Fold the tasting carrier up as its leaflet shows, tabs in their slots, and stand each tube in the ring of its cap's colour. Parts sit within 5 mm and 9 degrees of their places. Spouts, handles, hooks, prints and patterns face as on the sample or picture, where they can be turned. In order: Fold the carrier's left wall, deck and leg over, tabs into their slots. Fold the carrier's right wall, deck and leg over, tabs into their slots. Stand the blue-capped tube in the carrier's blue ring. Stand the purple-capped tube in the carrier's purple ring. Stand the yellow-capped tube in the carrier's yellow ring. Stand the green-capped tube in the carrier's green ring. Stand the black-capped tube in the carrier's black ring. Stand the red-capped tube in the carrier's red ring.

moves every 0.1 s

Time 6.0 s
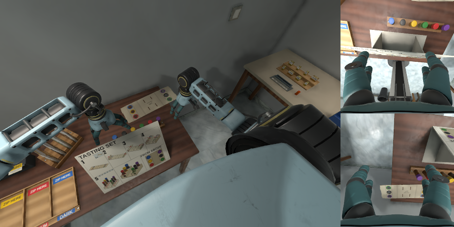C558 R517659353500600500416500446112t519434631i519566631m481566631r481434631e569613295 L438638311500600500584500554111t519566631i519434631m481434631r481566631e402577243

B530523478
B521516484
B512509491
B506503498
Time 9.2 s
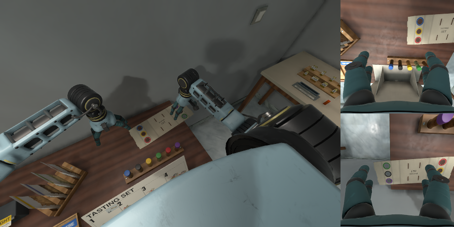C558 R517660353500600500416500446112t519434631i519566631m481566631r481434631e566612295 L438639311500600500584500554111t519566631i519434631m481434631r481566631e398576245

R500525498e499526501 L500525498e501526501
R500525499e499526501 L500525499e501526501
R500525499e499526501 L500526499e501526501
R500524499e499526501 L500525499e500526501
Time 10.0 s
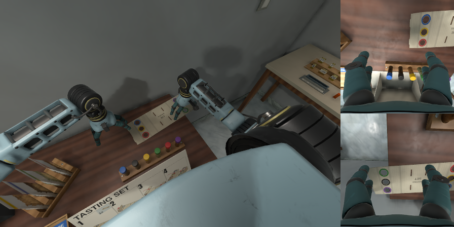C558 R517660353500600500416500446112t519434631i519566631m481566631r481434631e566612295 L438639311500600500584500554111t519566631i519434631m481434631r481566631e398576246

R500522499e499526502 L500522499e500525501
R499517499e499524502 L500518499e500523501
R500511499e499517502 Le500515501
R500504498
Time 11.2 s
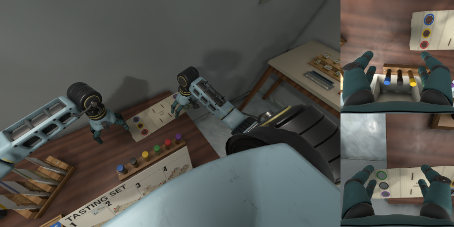C558 R516658354500600500418500443094t519445631i519555632m481555632r481445632e566613296 L438638312501600500582500557094t519555631i519444631m481444631r481556631e398577246

R496496507500483500500t500511499i500490499m500490499r500510499 L511505509502483497500t500489500i500511500m500511500r500489500
R495495510501476499500t500512500i500489500m500489500r500511500 L515506513502476496500t500489500i500511500m500511500r500489500
R493494512501470499500t500513500i500488500m500488500r500512500 L518507516502471496500t500489500i500511500m500511500r500489500
R492494515501467499500t500513500i500488500m500488500r500512500 L521509519502467495500t500489500i500511500m500511500r500489500
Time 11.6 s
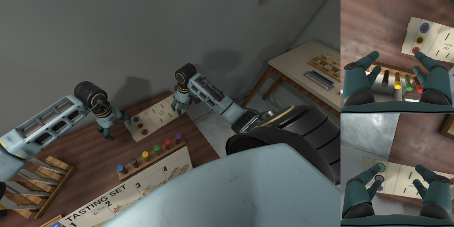C558 R514657358501600500438501422066t519460631i519543631m481543631r481457631e566610301 L444640317504600502563495578069t519542631i519456631m481456631r481544631e402579248

R490493517500466500500t500511500i500488500m500488500r500512500 L523510521502466494500t500489500i500511500m500511500r500489500
R489494519500466500500t500505500i500489500m500489500r500511500 L524511522502465494500t500489500i500511500m500511500r500489500
R488495520500466500500t500504500i500495500m500495500r500505500 L524512522501466493500t500488500i500512500m500512500r500488500
R488498521500466499500t500501500 L524513521501466493500t500495500i500511500m500511500r500489500
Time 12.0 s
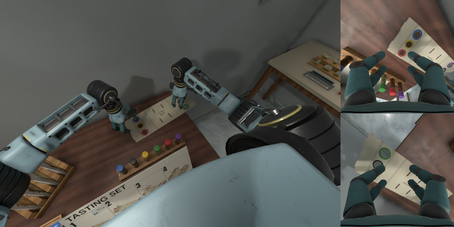C558 R510655364501600500474501404048t519468631i519533631m481533631r481467631e563606308 L452644325510599506526491596042t519527632i519469632m481469632r481531632e410583253

R488501521501465499500t500507499i500492499m500491499r500508499 L523515520500466492500t500495499i500506499m500506499r500494499
R488507519501465499500t500501500i500498500m500498500r500502500 L521519518500466492500t500497499i500503499m500503499r500497499
R489512516501465500500t500505499i500491498m500491498r500509498 L519522516499466492500t500493498i500507498m500507498r500493498
R491517512500466500500t500498500i500502500m500502500r500498500 L516525514499466492500t500499500i500501500m500501500r500499500
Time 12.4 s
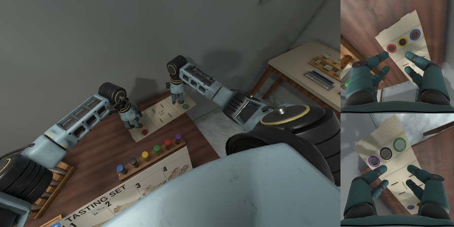C558 R507658371502600501515501401038t519473630i519527630m481526630r481473630e558602314 L459651331516598510485492598029t519522630i519476630m481476630r481524630e418586256

R493519508500466499500 L514527512499466491500t500497500i500507499m500507499r500493499
R495520504500468499500t500497501i500504501r500496501 L510529509499469492500t500503501i500499501m500499501r500501501
R496519502500471499500 L507530506498472492500
R498517500501477500500 L504529502498478494500
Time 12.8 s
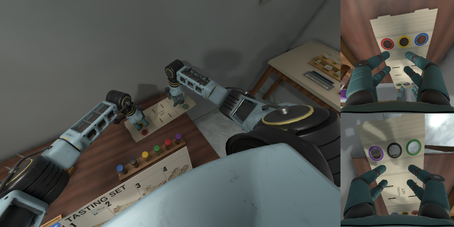C558 R505664373503600501547499412044t519470631i519530631m481530631r481470631e555601316 L463660335520597514453497588030t519524631i519477631m481477631r481523631e425591256

R499514499501485500500 L502525501499485496500t500501500
R500511498501491500500 L500520499500492498500
R500509498 L500515499
L500509498
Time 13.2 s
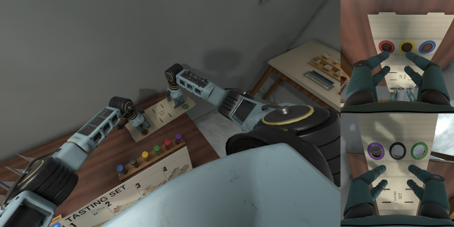C558 R505669373503600502559500420045t519469631i519531631m481530631r481469631e554601316 L463668336522596516441500581032t519525631i519476631m481476631r481524631e429593256

R499502499
hold
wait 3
R500499498
R500498497 L500499497
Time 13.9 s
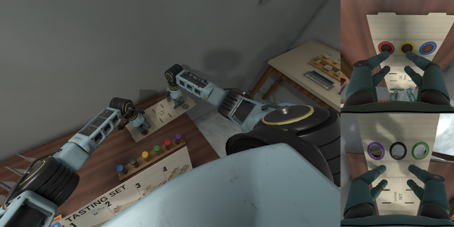C558 R505670373503600502559500420045t519469631i519531631m481530631r481469631e554601316 L464669336522596516441500581032t519525631i519476631m481476631r481524631e430593256

hold
hold
L499499498
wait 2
R500499498 L499504498
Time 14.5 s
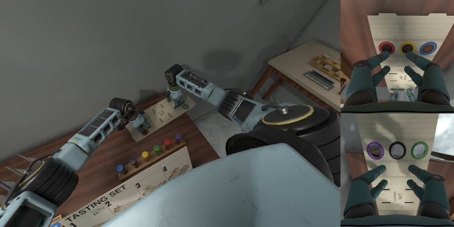C558 R505670373503600502559500420045t519469631i519531631m481530631r481469631e554601316 L464669335522596516441500581032t519525631i519476631m481476631r481524631e429594256

L499510497500499499500
L500513497
L499513497
L495508495
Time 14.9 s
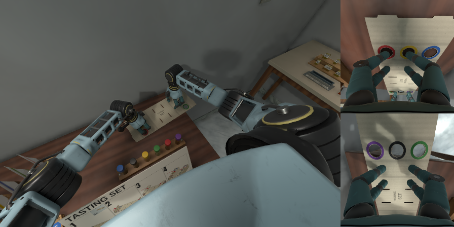C558 R505670373503600502559500420045t519469631i519531631m481530631r481469631e554601316 L463672335523596516441501581032t519525631i519476631m481476631r481524631e431594256

R500500499 L488504490
L479502483
L471502478i500499500
L464502473
